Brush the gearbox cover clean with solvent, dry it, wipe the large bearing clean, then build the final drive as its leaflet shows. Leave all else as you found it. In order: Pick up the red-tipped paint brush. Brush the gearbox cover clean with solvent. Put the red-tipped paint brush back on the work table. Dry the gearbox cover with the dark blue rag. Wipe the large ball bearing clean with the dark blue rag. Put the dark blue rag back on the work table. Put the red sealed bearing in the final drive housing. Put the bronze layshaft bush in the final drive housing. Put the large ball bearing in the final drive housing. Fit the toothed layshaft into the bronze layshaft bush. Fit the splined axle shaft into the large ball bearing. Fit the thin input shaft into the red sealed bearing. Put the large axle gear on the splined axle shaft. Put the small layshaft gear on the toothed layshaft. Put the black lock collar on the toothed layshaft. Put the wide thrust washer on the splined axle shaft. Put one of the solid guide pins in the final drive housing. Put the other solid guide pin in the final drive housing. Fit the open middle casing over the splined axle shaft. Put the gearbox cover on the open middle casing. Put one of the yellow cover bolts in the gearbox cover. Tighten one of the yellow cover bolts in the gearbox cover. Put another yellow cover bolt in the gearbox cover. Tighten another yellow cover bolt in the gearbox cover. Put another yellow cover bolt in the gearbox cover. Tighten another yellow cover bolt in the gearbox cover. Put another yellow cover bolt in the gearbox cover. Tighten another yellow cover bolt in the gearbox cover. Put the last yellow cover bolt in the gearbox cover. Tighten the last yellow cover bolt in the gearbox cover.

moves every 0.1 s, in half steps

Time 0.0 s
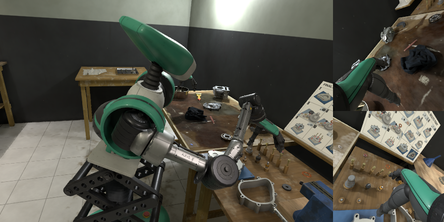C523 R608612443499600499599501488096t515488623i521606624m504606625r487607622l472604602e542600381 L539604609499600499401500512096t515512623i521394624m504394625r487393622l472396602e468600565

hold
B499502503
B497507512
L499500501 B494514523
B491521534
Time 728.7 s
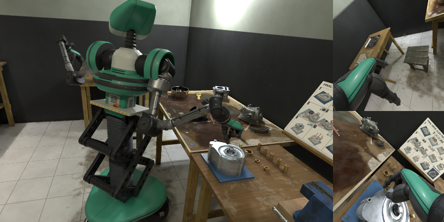C523 R575616458505600504592494539000t506539623i526554625m506545570r490542562l479541555e484610472 L327586668501600500449500414096t515512623i521394624m504394625r487393622l472396602e349592600

Rt508505500i496494499
R500500500
Rt507504499i497495498
Ri497494497
Rt507505498i496494497
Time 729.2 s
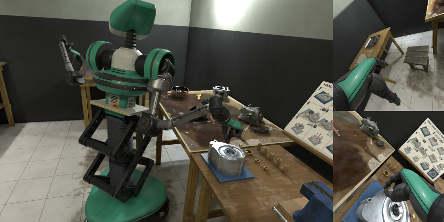C523 R575616459505600504592494539000t509539624i522555626m506545570r490542562l479541555e485610472 L327586668501600500449500414096t515512623i521394624m504394625r487393622l472396602e349592600

Rt508506498
Ri497493497
Rt508507497i498492497
hold
Rt504500500i499500500
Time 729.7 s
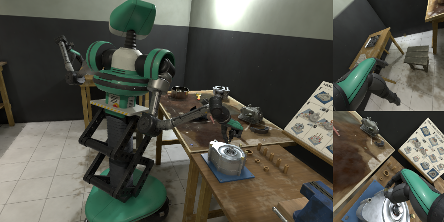C523 R575616459505600504592494539000t514537624i517557626m506545570r490542562l479541555e485610473 L327586668501600500449500414096t515512623i521394624m504394625r487393622l472396602e349592600

Rt503498500i499502500
Rt502495500i499504500
Rt499496499i500503499
Rt495498500i505501500
Rt491502500i509498500
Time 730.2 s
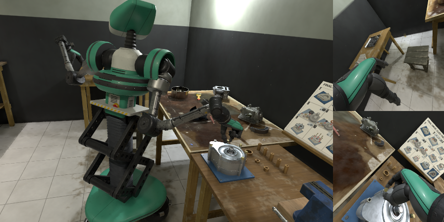C523 R575616458505600504592494539006t514532624i517561626m506545570r490542562l479541555e484610472 L327586668501600500449500414096t515512623i521394624m504394625r487393622l472396602e349592600

Rt490505500i510496500
Rt494506500i506495500
Rt500507500i500494499
Rt505508499i496491498
Rt507508499i495491498
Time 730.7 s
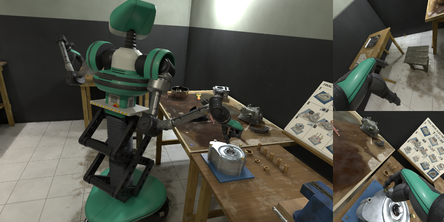C523 R575616458505600504592494539000t507540624i525554626m506545570r490542562l479541555e484610472 L327586668501600500449500414096t515512623i521394624m504394625r487393622l472396602e349592600

Rt507504499i496494498
Rt507504499i497495498
Ri497495498
Rt507505498
Rt507506498i497494497
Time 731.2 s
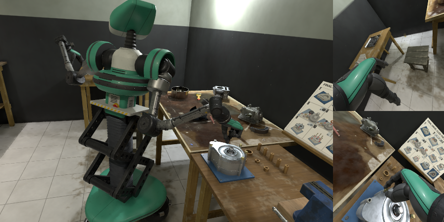C523 R575616459505600504592494539000t509538624i521555626m506545570r490542562l479541555e485610473 L327586668501600500449500414096t515512623i521394624m504394625r487393622l472396602e349592600

Rt508506498i497493497
Ri497492497
Rt507508497i498492497
hold
Rt503499500i499501500
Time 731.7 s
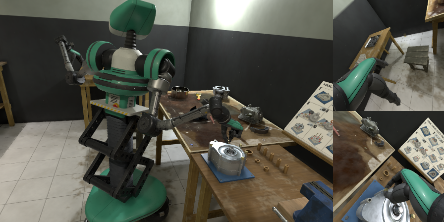C523 R575616459505600504592494539000t514537624i516557626m506545570r490542562l479541555e484610473 L327586668501600500449500414096t515512623i521394624m504394625r487393622l472396602e349592600

Rt502496500i499504500
Rt501495500i500504500
Rt497497500i503502500
Rt492500500i507500500
Rt490504500i510496500
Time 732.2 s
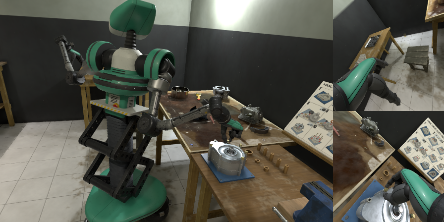C523 R575616458505600504592494539006t513532624i519561626m506545570r490542562l479541555e484610472 L327586668501600500449500414096t515512623i521394624m504394625r487393622l472396602e349592600

Rt491506500i508495500
Rt497507499i503494499
Rt503508499i497492498
Rt507508499i495491498
Rt508505500i496494499
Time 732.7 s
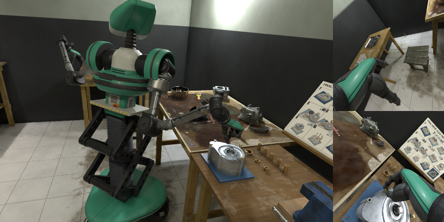C523 R575616459505600504592494539000t507541624i524553626m506545570r490542562l479541555e484610472 L327586668501600500449500414096t515512623i521394624m504394625r487393622l472396602e349592600

Ri497495498
Rt507504499
Rt507505498i497494497
Rt508505498
Ri497493497
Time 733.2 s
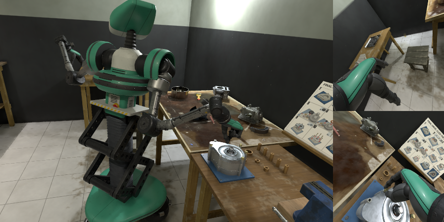C523 R575616459505600504592494539000t509539624i521555626m506545570r490542562l479541555e484610473 L327586668501600500449500414096t515512623i521394624m504394625r487393622l472396602e349592600

Rt508506497i497493497
Rt508507497
hold
Rt504500500i499500500
Rt503497500i499502500
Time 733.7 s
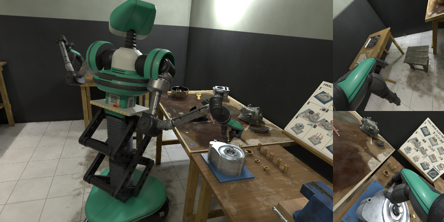C523 R575616459505600504592494539000t515536624i517557626m506545570r490542562l479541555e484610473 L327586668501600500449500414096t515512623i521394624m504394625r487393622l472396602e349592600

R500500500t502495500i499504500
Rt498496500i501503500
Rt493499500i505501500
Rt490503500i509498500
Rt490505500i509495500
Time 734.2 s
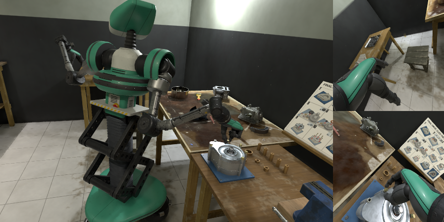C523 R575616458505600504592494539005t510533624i521560626m506545570r490542562l479541555e484610472 L327586668501600500449500414096t515512623i521394624m504394625r487393622l472396602e349592600

Rt495506500i505494499
Rt501507500i499493499
Rt507509499i496491498
Rt508508499i496492498
Rt507504499i497495498
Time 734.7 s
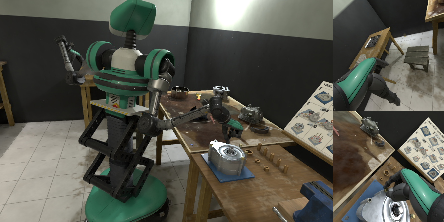C523 R575616459505600504592494539000t507541624i524553626m506545570r490542562l479541555e484610473 L327586668501600500449500414096t515512623i521394624m504394625r487393622l472396602e349592600

Rt507504499i497495498
Rt507504499
Rt508505498i497494497
Ri497494497
Rt508506497i497493497
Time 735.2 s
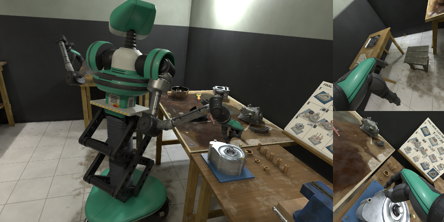C523 R575616459505600504592494539000t510538624i520556626m506545570r490542562l479541555e485610473 L327586668501600500449500414096t515512623i521394624m504394625r487393622l472396602e349592600

Ri497492497
Rt507508497
hold
Rt503498500i499502500
Rt502496500i499504500
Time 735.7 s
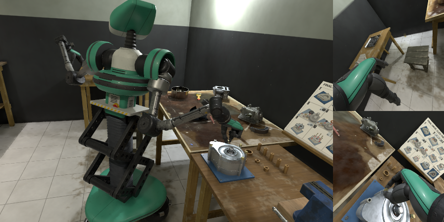C523 R575616459505600504592494539000t515536624i516557626m506545570r490542562l479541555e485610473 L327586668501600500449500414096t515512623i521394624m504394625r487393622l472396602e349592600

Ri500504500
Rt496498500i504502500
Rt491501500i508499500
R500500500t489504500i509496500
Rt493506500i507495500
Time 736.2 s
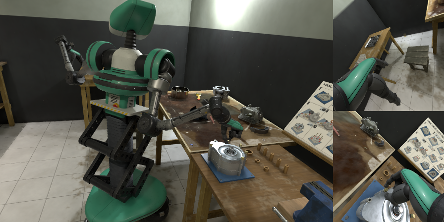C523 R575616458505600504592494539003t508534624i523559626m506545570r490542562l479541555e484610473 L327586668501600500449500414096t515512623i521394624m504394625r487393622l472396602e349592600

Rt499506499i502494499
Rt504508499i497492498
Rt507508499i495491498
Rt507505500i496494499
Ri497495498
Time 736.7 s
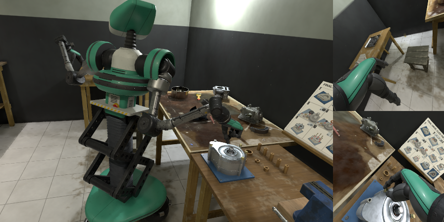C523 R575616459505600504592494539000t507540624i523554626m506545570r490542562l479541555e484610473 L327586668501600500449500414096t515512623i521394624m504394625r487393622l472396602e349592600

Rt507504499
Rt508505498i498494497
Ri497494497
Rt508506498i496493497
hold
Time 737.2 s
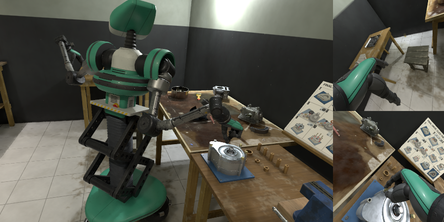C523 R575616459505600504592494539000t511538624i519556626m506545570r490542562l479541555e484610473 L327586668501600500449500414096t515512623i521394624m504394625r487393622l472396602e349592600

Rt508507497i498492497
Rt507508497
Rt504499500i499500500
Rt502496500i499503500
Rt501495500i499504500
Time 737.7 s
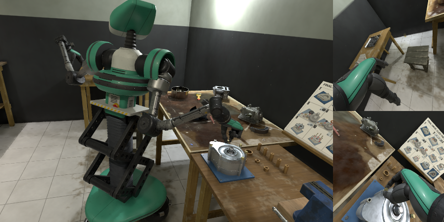C523 R575616459505600504592494539002t516535624i516558626m506545570r490542562l479541555e484610473 L327586668501600500449500414096t515512623i521394624m504394625r487393622l472396602e349592600

Rt498497500i502503500
Rt493500500i507500500
Rt490504500i510497500
Rt491505500i509495500
Rt496506499i503494499
